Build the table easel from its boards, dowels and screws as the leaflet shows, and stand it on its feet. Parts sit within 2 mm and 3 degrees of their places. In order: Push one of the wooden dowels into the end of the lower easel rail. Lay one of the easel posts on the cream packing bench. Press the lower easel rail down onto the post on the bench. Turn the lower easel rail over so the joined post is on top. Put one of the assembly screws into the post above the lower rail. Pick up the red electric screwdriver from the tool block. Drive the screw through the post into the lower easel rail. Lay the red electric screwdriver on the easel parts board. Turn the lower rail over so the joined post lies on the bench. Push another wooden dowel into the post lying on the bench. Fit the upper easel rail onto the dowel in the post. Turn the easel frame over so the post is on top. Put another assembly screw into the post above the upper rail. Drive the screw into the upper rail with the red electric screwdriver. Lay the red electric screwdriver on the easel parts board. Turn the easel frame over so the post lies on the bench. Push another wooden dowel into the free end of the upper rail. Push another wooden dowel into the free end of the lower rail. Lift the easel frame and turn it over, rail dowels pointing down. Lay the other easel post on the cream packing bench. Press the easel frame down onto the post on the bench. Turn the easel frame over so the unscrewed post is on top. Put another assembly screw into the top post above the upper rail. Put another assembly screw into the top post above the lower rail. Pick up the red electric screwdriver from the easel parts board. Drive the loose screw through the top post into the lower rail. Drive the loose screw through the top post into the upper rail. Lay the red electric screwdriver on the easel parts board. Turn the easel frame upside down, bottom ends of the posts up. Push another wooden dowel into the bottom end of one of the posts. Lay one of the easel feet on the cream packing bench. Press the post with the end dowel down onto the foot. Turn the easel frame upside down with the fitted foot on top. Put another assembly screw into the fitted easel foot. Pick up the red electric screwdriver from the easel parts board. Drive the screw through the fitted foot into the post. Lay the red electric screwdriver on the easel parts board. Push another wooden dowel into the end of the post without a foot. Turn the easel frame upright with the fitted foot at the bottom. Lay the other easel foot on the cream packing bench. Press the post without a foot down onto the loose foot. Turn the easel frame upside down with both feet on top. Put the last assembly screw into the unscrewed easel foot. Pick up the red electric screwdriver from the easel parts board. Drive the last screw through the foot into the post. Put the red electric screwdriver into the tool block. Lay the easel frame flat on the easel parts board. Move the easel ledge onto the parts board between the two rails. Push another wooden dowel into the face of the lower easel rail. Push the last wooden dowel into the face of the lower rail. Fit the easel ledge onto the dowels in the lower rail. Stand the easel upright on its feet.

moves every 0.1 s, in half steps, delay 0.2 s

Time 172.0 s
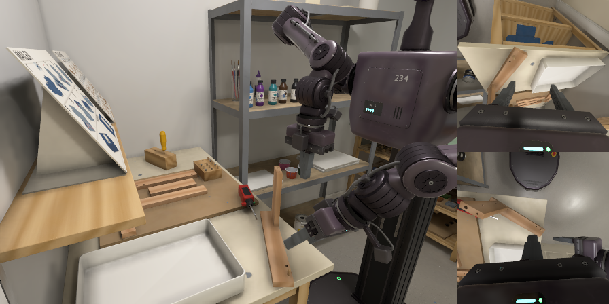C521 R552577399500600500559500419000e553481471 L542603368447577535422471445072e647524322

hold
L501498506
hold
hold
hold
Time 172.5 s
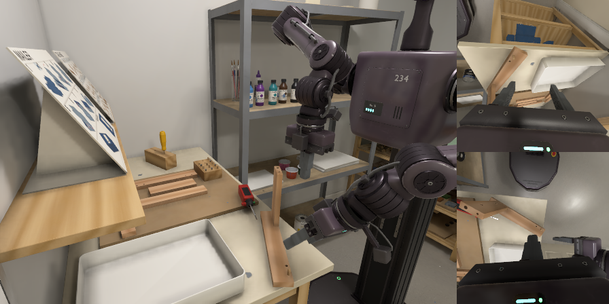C521 R552577399500600500559500419000e553481471 L542603368447577535422471445072e647524322

L502500504 B500500498
B502500492
B504501483
B506501474
B508501466
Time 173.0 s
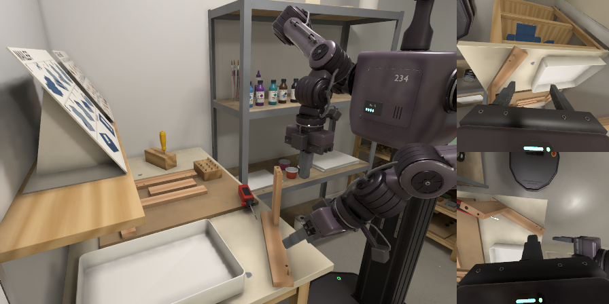C521 R551577400500600500557500418000e553481473 L541603370447577536421471447072e643524322

B510500458
B511500450
B512501443
B514501438
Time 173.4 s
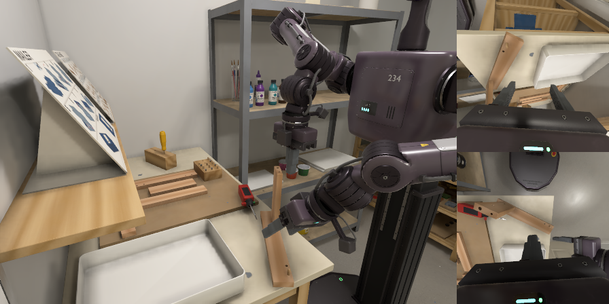C521 R542577410500600500548500412000e553481483 L528603381452577542415471456072e622524322

B515501433
B516501428
B517501424
B518501422
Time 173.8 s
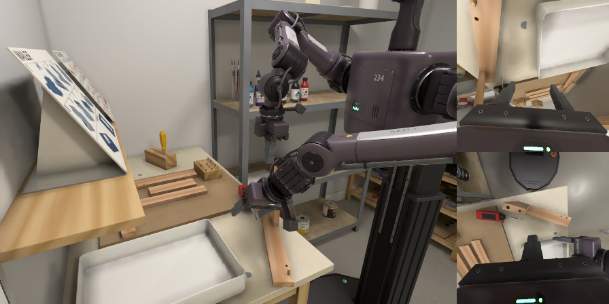C521 R530577429500600500529500404000e555481500 L511603404461577550408471474072e590524327

L502498504 B518501420
B518501419
B518500420
B518500421
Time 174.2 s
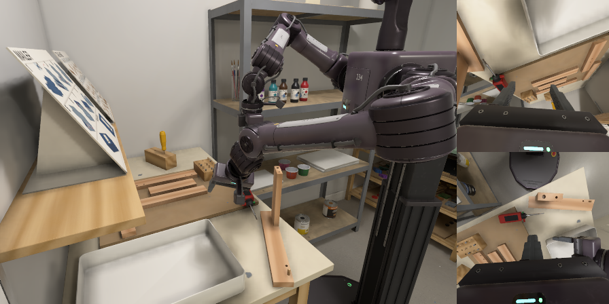C521 R520577456500600500505500400000e561481518 L495603436474577558404471497072e554524342

B517501424
B516501427
B516501431
B515501436
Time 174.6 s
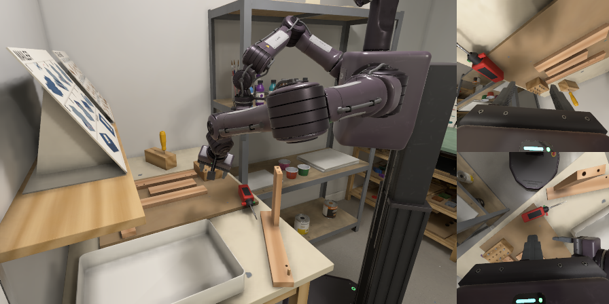C521 R517577484500600500482500402000e572481534 L488603470489577562406471520072e523524365

B513501442
B511501448
B510501456
B508501464
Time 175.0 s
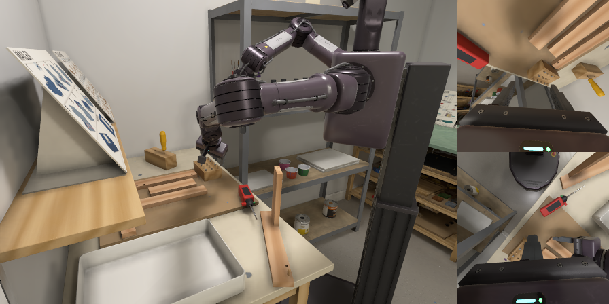C521 R520577506500600500463500407000e582481544 L488603498501577563412471537072e504524387

B506500472
B504500480
B502500489
hold
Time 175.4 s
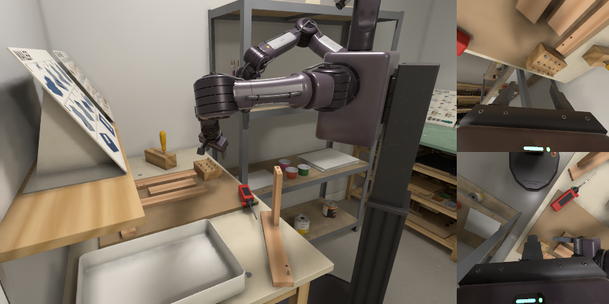C521 R523577517500600500454500411000e588481548 L491603513508577563416471546072e496524399

hold
hold
hold
hold
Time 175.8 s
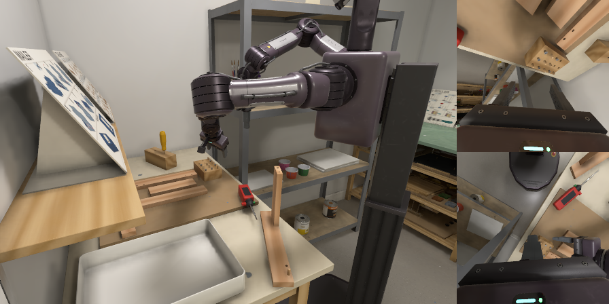C521 R524577518500600500453500412000e589481549 L492603514508577563417471547072e495524400

L493502499495504503500
L478506493489508506500
L456512489481516508500
L434518485473522512500
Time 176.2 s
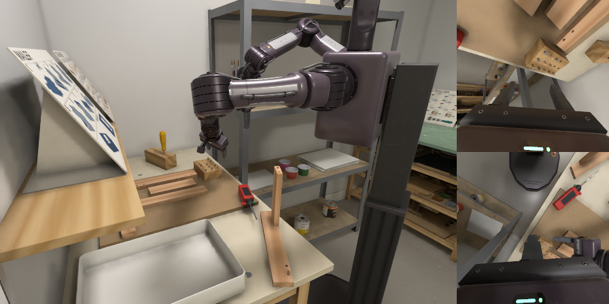C521 R524577518500600500453500412000e589481549 L490604514509579561418471549072e495523402

L416522483465528516500
L405524478460532519500
L399522476458532520500e505470631
L401522475458532520500
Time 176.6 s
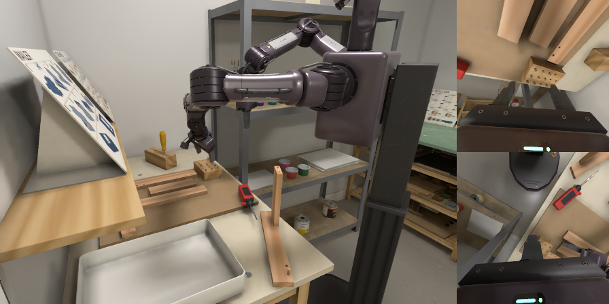C521 R523577518500600500453500412000e589481549 L474608510510591540432477569072e493518419

L410516479462530518500
L424512481467524515500
L445508486477518512500e535540601
L469506492487512509500e528540567
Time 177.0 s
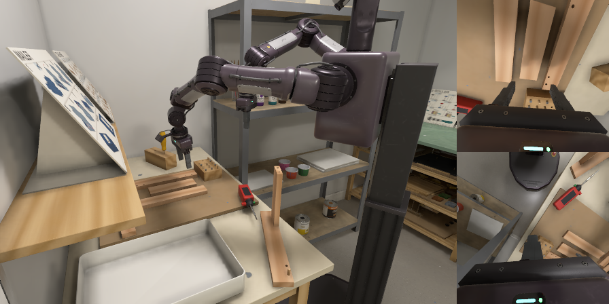C521 R524577518500600500453500412000e589481549 L452613505505599509452494587072e497517447

L488504495e518528538
hold
L504500495498500501500
hold
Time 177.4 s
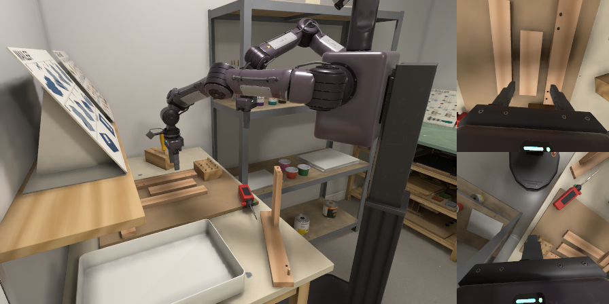C521 R524577518500600500453500412000e589481549 L445614504500600501459499591072e500521454

L508498498
hold
hold
hold
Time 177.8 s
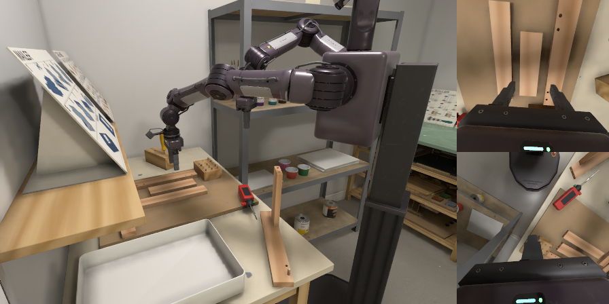C521 R524577518500600500453500412000e589481549 L446615503500600500459500591072e500521455

hold
hold
L506496495
hold
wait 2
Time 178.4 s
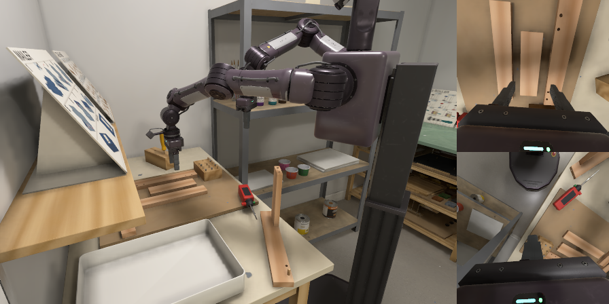C521 R524577518500600500453500412000e589481549 L446614503500600500459500591072e500521454

L507506496
L506518495
L504534491500498500500
L503548489e510546515
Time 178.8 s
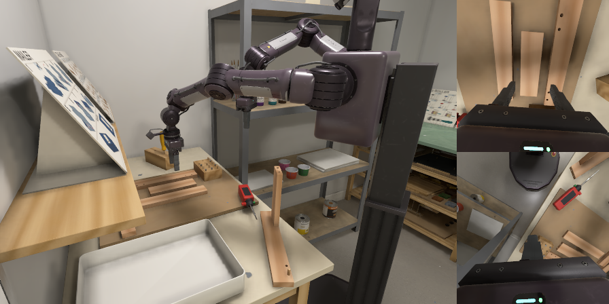C521 R524577518500600500453500412000e589481549 L446616503500600500459500591072e500522454

L504558486e513554516
L505560488501498502500
L504552491
L505544493
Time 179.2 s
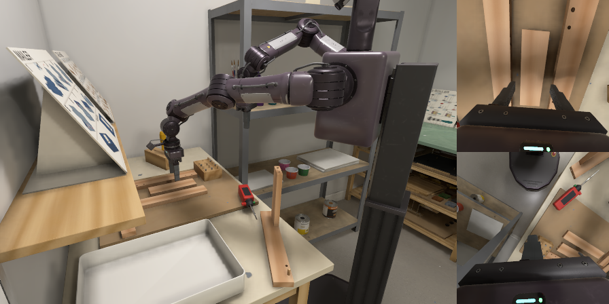C521 R523577518500600500453500412000e589481549 L445629501500600500457500590072e501531455

L507534496
L508528498
L505518497
L507510496
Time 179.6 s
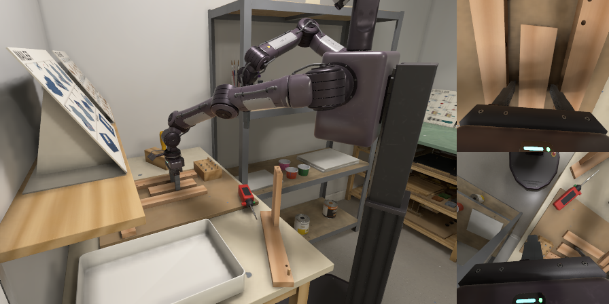C521 R524577518500600500453500412000e589481549 L445638500500600500457500590072e505539459

hold
L507498496
L507496496500500500460
L507496496500500500460
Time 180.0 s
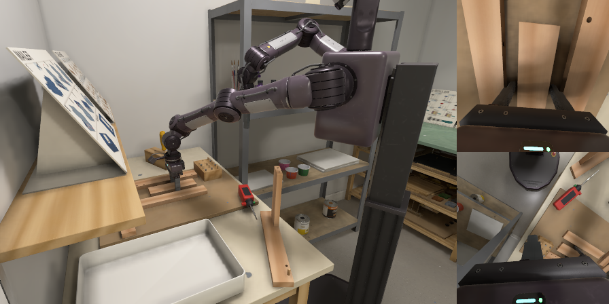C521 R524577518500600500453500412000e589481549 L445640500500600500457500590072e506541460

L507496496500500500460
L507496496500500500460
L507496496500500500490
L507496496500500500490
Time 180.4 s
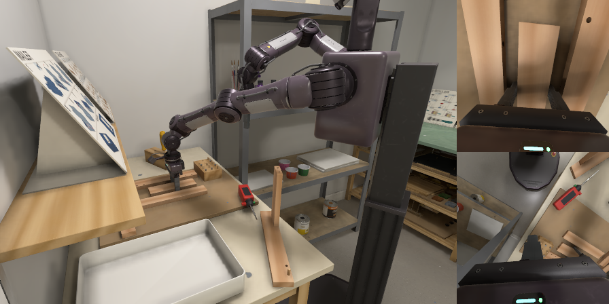C521 R524577518500600500453500412000e589481549 L445640500500600500457500590059e506541460

L507496496500500500490
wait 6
L509496495
L511496494
hold
